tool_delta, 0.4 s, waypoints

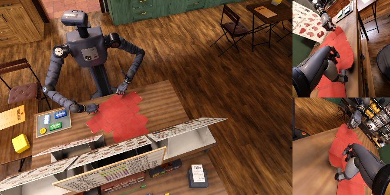R -481 1344 780, 10 99 6, 81 -12 57, 30, tips 16 15 107, 16 77 108, 6 44 75, -10 40 66, -22 39 60. L -251 1344 974, -8 99 -9, 70 12 70, 30, tips 17 -15 107, 16 -77 107, 6 -44 75, -10 -40 66, -21 -39 59. Base. Camera 1382, -1 82 57, 100 1 0

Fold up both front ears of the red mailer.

R503530490491500500496t500504498i500500500m500500500r500501500l500500500 L503471489509500500496t499497499i500500500m500500500r500499500l500500500 B500500500
